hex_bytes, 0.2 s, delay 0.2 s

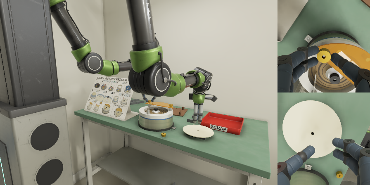R 299 310 811, 0 100 0, -29 0 -96, 31, tips 0 -25 145, 12 24 147, -12 24 147. L 68 270 1066, -6 100 0, 100 6 1, 21, tips 0 21 145, 12 -17 147, -12 -17 146. Base. Camera 409, 0 20 98, 100 1 0

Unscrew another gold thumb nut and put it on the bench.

800800800800800800C0A8008008008008008008008008007F97FB7FD7FB846D4DBFF8007F0800800800800800800800800800800
